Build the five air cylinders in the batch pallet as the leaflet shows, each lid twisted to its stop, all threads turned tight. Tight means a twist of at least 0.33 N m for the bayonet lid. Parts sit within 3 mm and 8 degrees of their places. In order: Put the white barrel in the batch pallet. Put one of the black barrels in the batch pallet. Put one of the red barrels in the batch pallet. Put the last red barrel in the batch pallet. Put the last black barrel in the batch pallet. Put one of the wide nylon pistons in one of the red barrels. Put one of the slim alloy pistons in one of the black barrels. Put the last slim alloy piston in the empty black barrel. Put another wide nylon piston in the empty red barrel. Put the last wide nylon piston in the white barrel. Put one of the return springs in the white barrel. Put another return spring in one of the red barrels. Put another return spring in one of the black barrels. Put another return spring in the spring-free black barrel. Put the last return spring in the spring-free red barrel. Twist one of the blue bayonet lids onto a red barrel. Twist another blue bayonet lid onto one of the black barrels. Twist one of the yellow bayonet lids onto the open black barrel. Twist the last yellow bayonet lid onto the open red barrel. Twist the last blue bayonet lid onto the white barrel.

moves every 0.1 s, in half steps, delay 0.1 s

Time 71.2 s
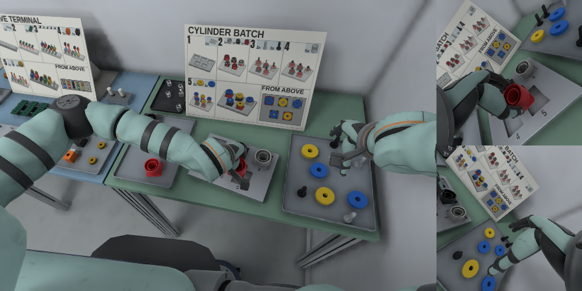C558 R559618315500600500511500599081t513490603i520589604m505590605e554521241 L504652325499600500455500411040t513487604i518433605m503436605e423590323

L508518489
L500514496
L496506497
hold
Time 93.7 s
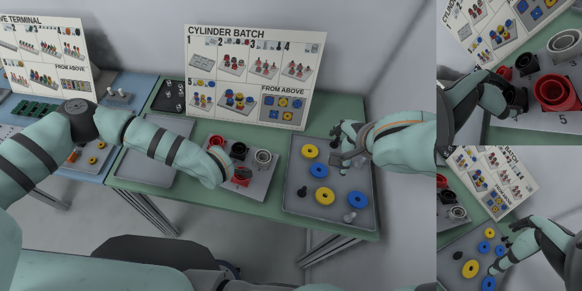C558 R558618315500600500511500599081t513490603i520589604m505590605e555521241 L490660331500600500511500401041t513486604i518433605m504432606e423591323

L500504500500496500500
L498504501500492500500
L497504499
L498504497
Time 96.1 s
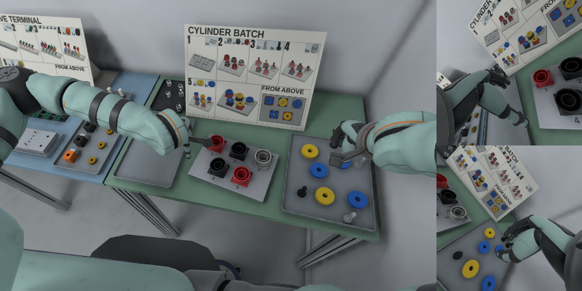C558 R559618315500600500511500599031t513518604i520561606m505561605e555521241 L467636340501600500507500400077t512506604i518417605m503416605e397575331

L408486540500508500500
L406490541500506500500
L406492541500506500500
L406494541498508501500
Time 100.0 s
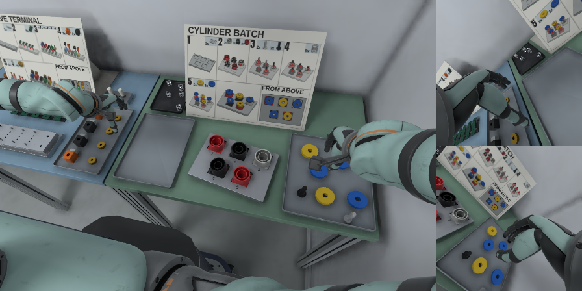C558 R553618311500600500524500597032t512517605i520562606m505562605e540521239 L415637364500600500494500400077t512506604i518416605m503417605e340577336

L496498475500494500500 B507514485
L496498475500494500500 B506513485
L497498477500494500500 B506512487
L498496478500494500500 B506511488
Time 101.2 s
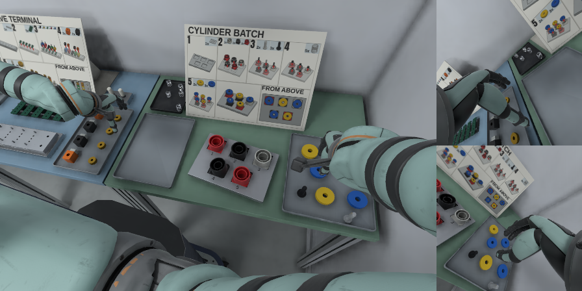C558 R548618309500600500533500594032t512517605i520562606m505562605e529521238 L415637364500600500494500400077t512506604i518416605m503417605e342576355

hold
R499498499
R496502501500498500500
R494508505500496500500
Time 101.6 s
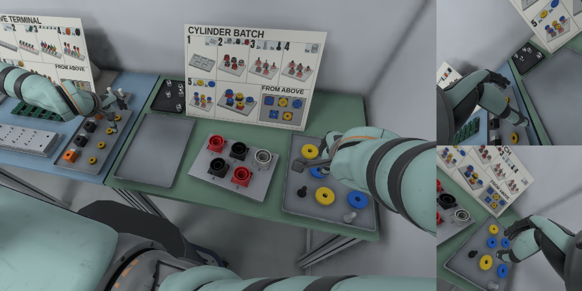C558 R549618309500600500533500595032t512517605i520562606m505562605e529521238 L415636364500600500494500400077t512506604i518416605m503417605e342576355

R492512509501494499500
R488518513501492499500e549546480
R485520519503492497500e559560477
R483520523503490497500e562572477
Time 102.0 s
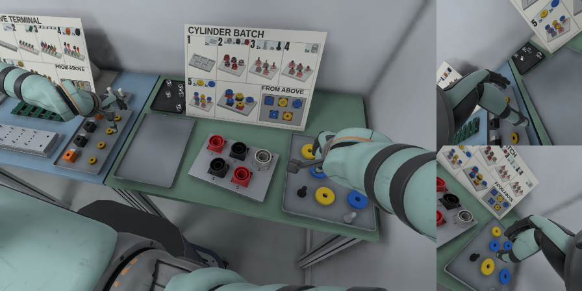C558 R546622312501600500528499596032t512517605i520562606m505562605e536527235 L415637364500600500494500400077t512506604i518416605m503417605e342576355

R482518524504490496500e564586475
R480516526507490496500e561600478
R480512529507492496500e558616478
R484508527507494496500e551632479
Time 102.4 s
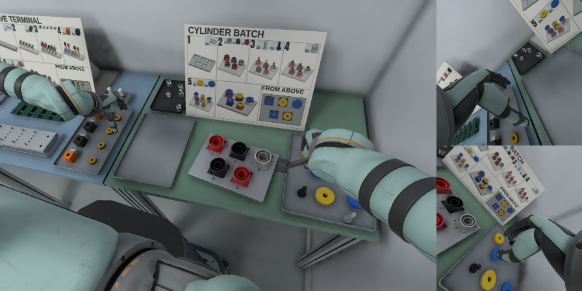C558 R543626318503600504520495598032t512517605i520562606m505562605e549545230 L415636364500600500494500400077t512506604i518416605m503417605e342576355

R489502523507496496500e539642481
R495498518509498495500e525650480
R501500510507500496500e508654491
R507502502503504497500e493654495
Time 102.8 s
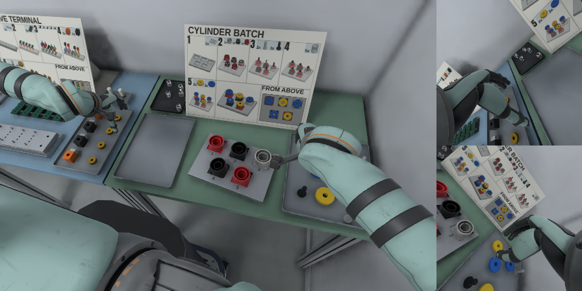C558 R542628323506599510518489598032t512517605i520562606m505562605e558575226 L415637364500600500494500400077t512506604i518416605m503417605e342576355

R512504495503506497500e476650506
R515510490500508500500e464642508
R515516481497508500500e452630513
R516522475496508501500e444616515
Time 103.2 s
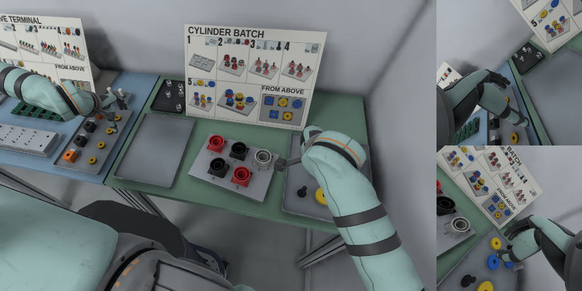C558 R545630321506599510523489597032t512517605i520562606m505562605e550615226 L415637364500600500494500400077t512506604i518416605m503417605e342576355

R514526471493508504500e439600519
R510528469490506504500e441586521
R506528471490506504500e444570521
R502528475493504504500e451554517
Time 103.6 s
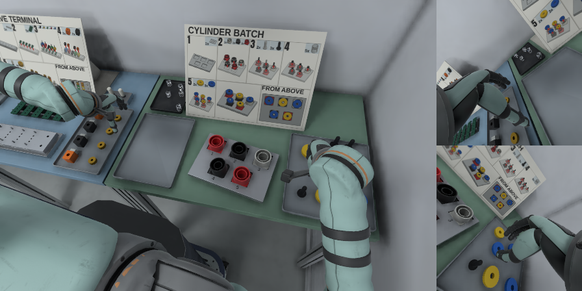C558 R548637314502600504528495596032t512517605i520562606m505562605e536635230 L415637364500600500494500400077t512506604i518416605m503417605e342576355

R500522479493502504500e458540513
R498516483494502502500e470528511
R498510489496502501500e483516507
Re494506505
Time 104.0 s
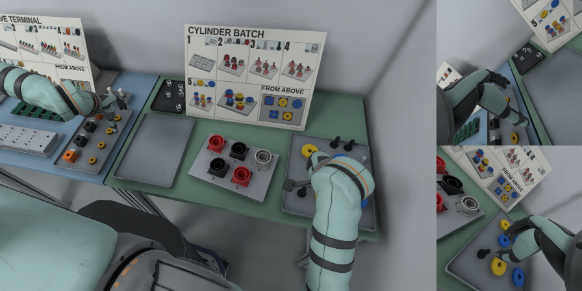C558 R548641311500600501530499596032t512517605i520562606m505562605e530641231 L415637364500600500494500400077t512506604i518416605m503417605e342576355

hold
hold
R499486499
R497480497
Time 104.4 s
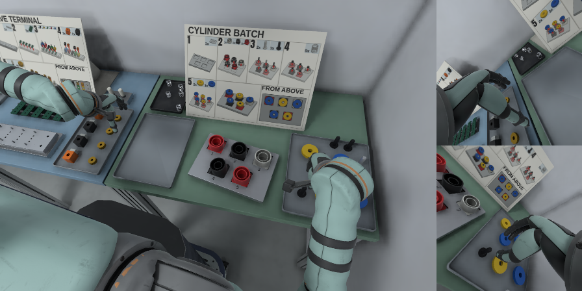C558 R548641311500600500530500595032t512517605i520562606m505562605e530641232 L415637364500600500494500400077t512506604i518416605m503417605e342576355

R496508498
R499540499
R499546499e456530499
R499536499
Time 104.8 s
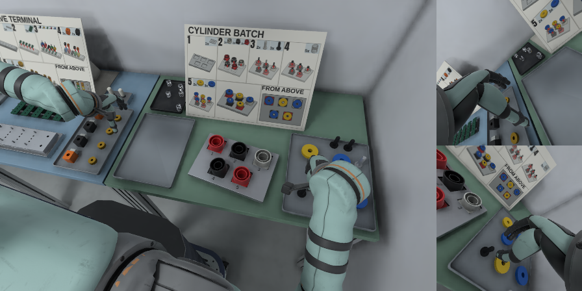C558 R548646311500600500530500595032t512517605i520562606m505562605e527643231 L415637364500600500494500400077t512506604i518416605m503417605e342576355

R497526500
R499516499
R499506499
hold
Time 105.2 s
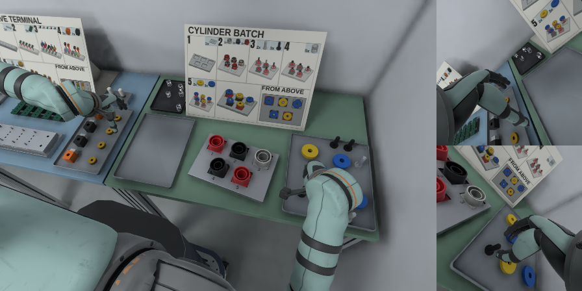C558 R548651311500600500530500595032t512517605i520562606m505562605e521646231 L415637364500600500494500400077t512506604i518416605m503417605e342576355

R499498499
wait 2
L516488491
L537480481500502500500
L563482468500508500500
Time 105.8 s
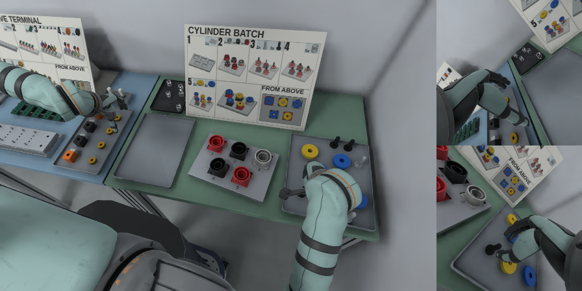C558 R548652311500600500530500595032t512517605i520562606m505562605e521647230 L417636363500600500494500400077t512506604i518416605m503417605e344576356

L585488460500510500500
L595492456500512500500
L595494456500514500500
L593496455499514499500
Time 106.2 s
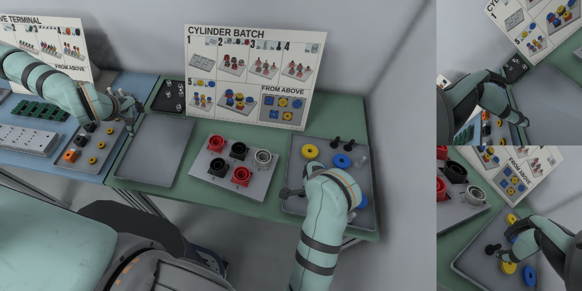C558 R548652311500600500530500595032t512517605i520562606m505562605e521647231 L434633356500600500487500401077t512506604i518416605m503417605e364575362

L592500456499516499500
L592502456501516499500
L592504456500516497500e590524484
L592510456499516499500e583534479
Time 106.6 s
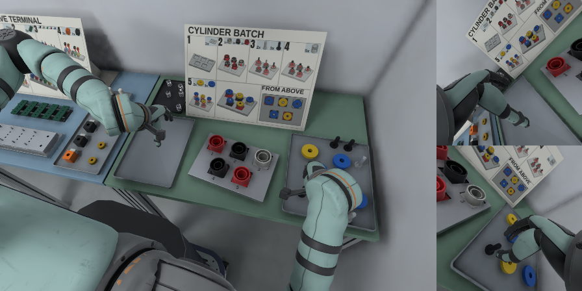C558 R548652311500600500530500595032t512517605i520562606m505562605e521647230 L455634346499600500476500403077t512506604i518416605m503417605e387575361

L590516457499516499500e582532472
L589522459500514497500e576538468
L583530461500514497500
L566542468500512497500
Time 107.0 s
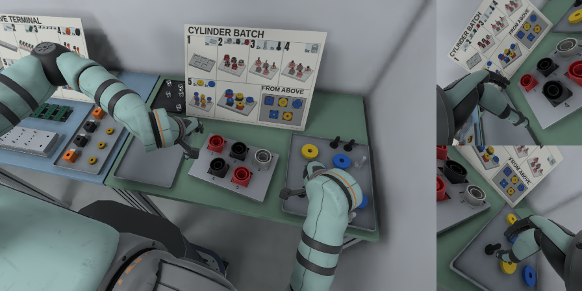C558 R548652311500600500530500595032t512517605i520562606m505562605e521647231 L479639336499600500464499407077t512506604i518416605m503417605e410584353

L547546477500508497500
L526542487500506497500
L509534495
L499524499
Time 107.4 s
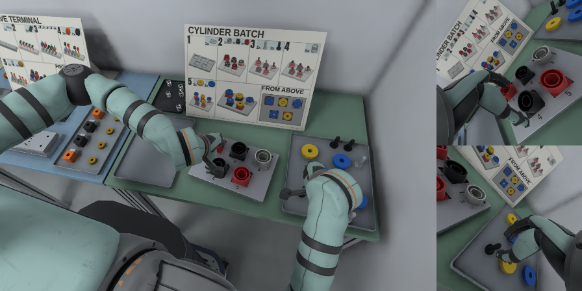C558 R548652311500600500530500595032t512517605i520562606m505562605e521647231 L488648332499600500459499409077t512506604i518416605m503417605e415591349

L497516500
hold
L497500500
hold
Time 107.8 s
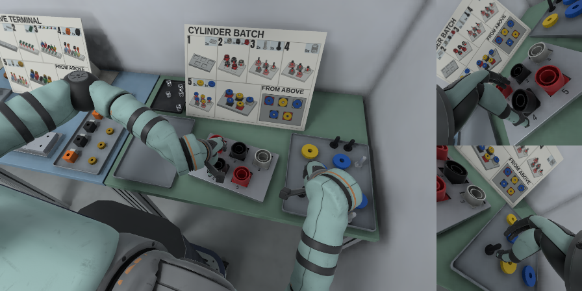C558 R548652311500600500530500595032t512517605i520562606m505562605e521647231 L488652332500600500459500409077t512506604i518416605m503417605e415594348

hold
hold
L499508499t500494500i500507500m500506500
L500518497t500489500i500512500m500512500
L499524499t500489500i500513500m500512500
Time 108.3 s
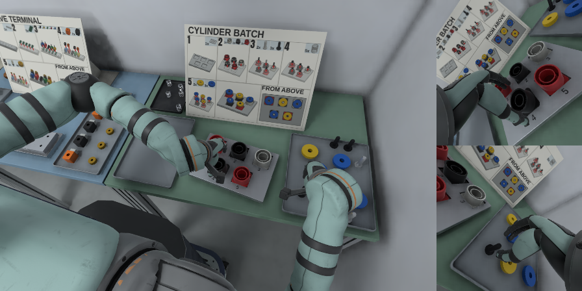C558 R548652311500600500530500595032t512517605i520562606m505562605e521647231 L489654332500600500459500409065t512500605i518423605m503422605e415595347

L499524499t500489500i500513500m500512500
L497518497t500489500i500513500m500512500
L497510497t500489500i500511500m500512500
Lt501500500i500501500m500499500
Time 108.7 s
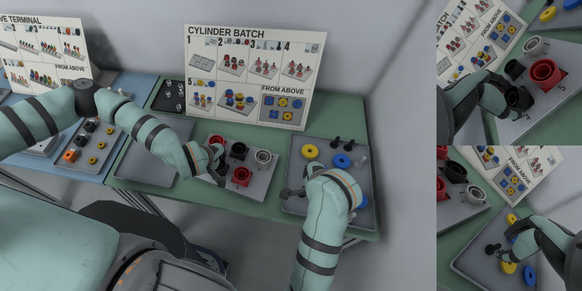C558 R548652311500600500530500595032t512517605i520562606m505562605e521647231 L489659331500600500459500409044t512491605i518434605m503435605e416598347

L496500498t501494499i499504499m500499499
Lt502488499i499507499m500500499
Lt501487499i499509499m500503499
Lt501486498i500511498m500505499
Li500512498m500506499
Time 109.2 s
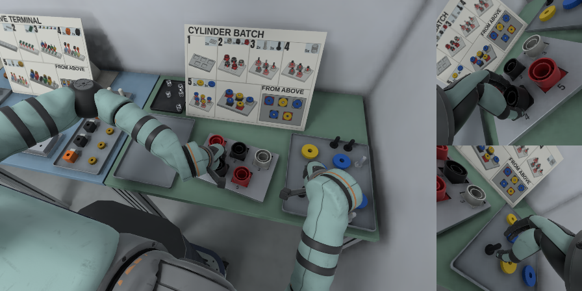C558 R548652311500600500530500595032t512517605i520562606m505562605e521647231 L489659332500600500459500409043t512490604i518434605m503435605e415598346

hold
L496498498m501504499
L494498500
L492498499
L490498501
L494500500
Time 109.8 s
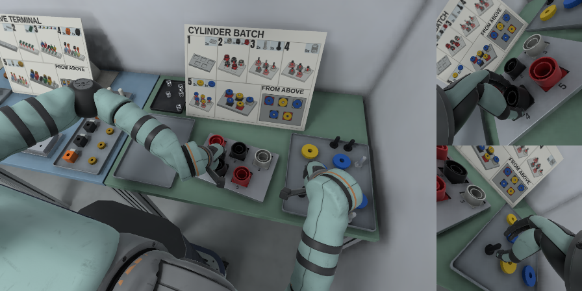C558 R548652311500600500530500595032t512517605i520562606m505562605e521647231 L488659332500600500459500409043t513490604i518434605m504435605e415598347

L499502499
L500502497
L502504496
hold
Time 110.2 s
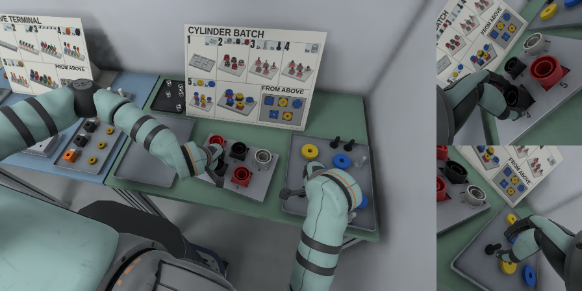C558 R548652311500600500530500595032t512517605i520562606m505562605e521647231 L488660332500600500459500409043t513490604i518434605m504435605e415599347

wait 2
Lt501493500i500505500m500502500
Lt501500500i500500501m500501500
Lt500501500i500499500m500499500
Lt500502500i500499500m500498500
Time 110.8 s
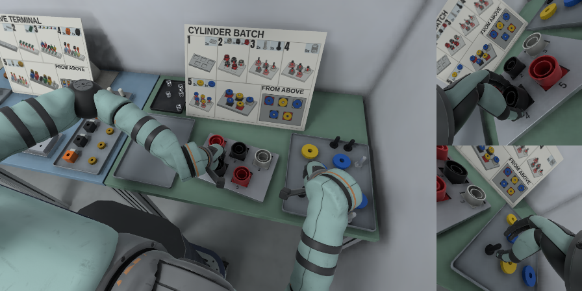C558 R548652311500600500530500595032t512517605i520562606m505562605e521647231 L488660332500600500459500409045t512491604i518433606m503435605e415599346

Lt500502500i500498499m500498500
L497492497t500503500i500497500m500497500
L496468498t501507500i500491500m500491500
L491442502501498499500t501512500i500486500m500486500
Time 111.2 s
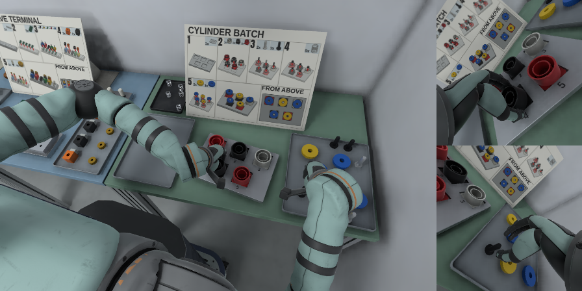C558 R548652311500600500530500595032t512517605i520562606m505562605e521647230 L488659331500600500459500409051t512494604i518430605m503431605e415598347

L472424511501494499500i500488500m500487500
L451416520500490500500
L430426530499488501500
L414442539499486501500
